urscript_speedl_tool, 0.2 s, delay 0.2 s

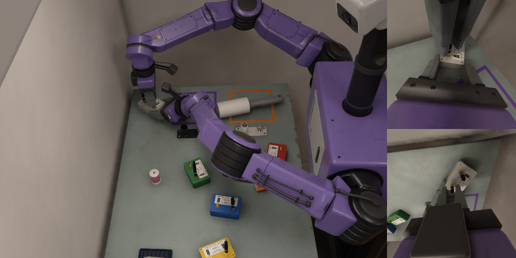R -216 947 946, 1 100 0, -6 0 100, 20. L -194 993 945, -66 55 51, 61 0 79, 54. Base. Camera 1815, -6 76 65, 100 8 0

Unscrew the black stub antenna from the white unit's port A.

speedl(in_tool([-0.001, 0.000, 0.002, 0.00, 0.00, 0.00]), a=5) # right
rq_move(201) # right
speedl(in_tool([0.000, 0.000, 0.000, 0.00, 0.00, 0.00]), a=5) # left
rq_move(134) # left
set_base([0.000, 0.000, 0.00])
